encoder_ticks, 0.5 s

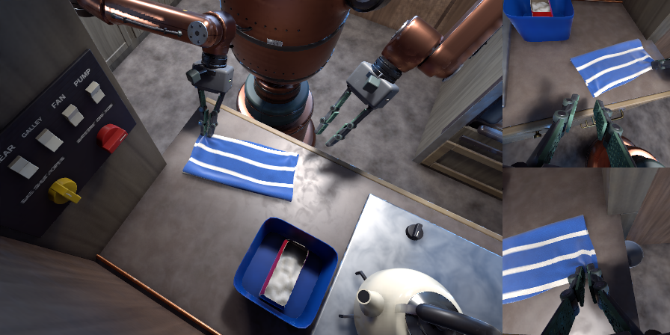R joints 88 41 -70 121 -123 88 86, 511 8 25, 55 12 -83, 20 -98 -1, 8. L joints 35 139 -54 144 -52 10 -21, 404 316 98, 56 -27 -78, -44 -90 0, 32. Torso joints 335. Camera 847 336 758, -36 -20 -91, -49 87 0
3046,2518,1253,3429,643,3054,3029,8,2441,3630,1431,3685,1451,2161,1811,32,335

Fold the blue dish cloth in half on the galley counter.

3039,2542,1254,3439,644,3044,3017,35,2441,3630,1431,3685,1451,2161,1811,32,335
